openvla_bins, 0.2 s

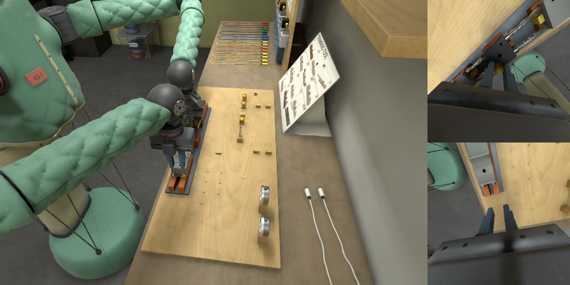R -105 61 769, 3 74 67, 99 7 -12, 21. L -100 -68 1009, 3 74 67, -88 34 -34, 21. Base. Camera 720, -3 -74 -67

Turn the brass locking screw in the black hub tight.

128 128 128 128 128 128 49 127 128 128 129 144 143 24 128 128 128
